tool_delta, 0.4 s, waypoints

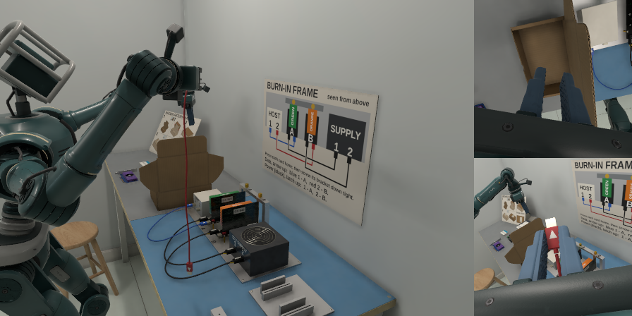R -115 71 796, 18 15 97, 98 0 -18, 15. L -197 302 1437, 11 99 -1, 0 -1 -100, 19. Base. Camera 669, 0 31 95, 100 0 0

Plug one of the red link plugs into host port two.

R500500500500500500485 B500500500
